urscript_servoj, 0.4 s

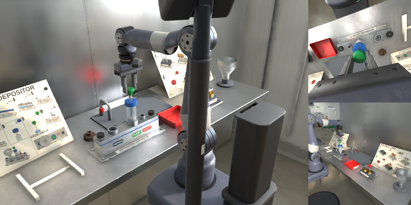R joints -4 8 84 0 88 4, 413 27 1153, 1 0 -100, 0 100 0, 38. Torso joints 497. Base. Camera -495 692 1647, 67 -59 -45, -67 -74 -2
servoj([-0.0758, 0.1314, 1.4716, -0.0021, 1.5332, 0.0771])
rq_move(168)
set_torso([0.497])
set_base([0.000, 0.000, 0.0000])

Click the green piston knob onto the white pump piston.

servoj([-0.0775, 0.1321, 1.4704, -0.0026, 1.5356, 0.0787])
rq_move(128)
set_base([0.000, 0.000, 0.0001])
